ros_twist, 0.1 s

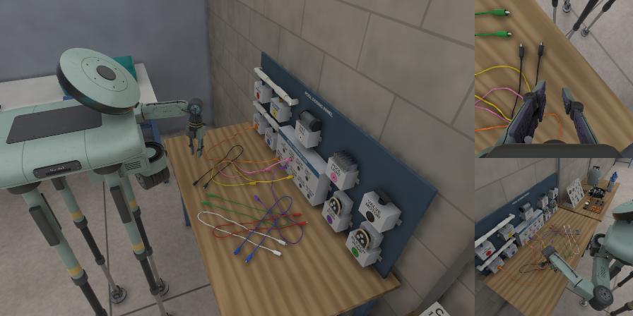R 459 234 123, -12 -12 -99, -73 69 0, 30. Base. Camera 225 -969 1072, 28 72 -63, 93 -36 0

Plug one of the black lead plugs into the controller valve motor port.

twist: {linear: {x: 0.000, y: 0.000, z: 0.000}, angular: {x: 0.00, y: 0.00, z: 0.00}}
gripper: {position: 0.030}
cmd_vel: {linear: {x: 0.012, y: -0.155}, angular: {z: 0.01}}
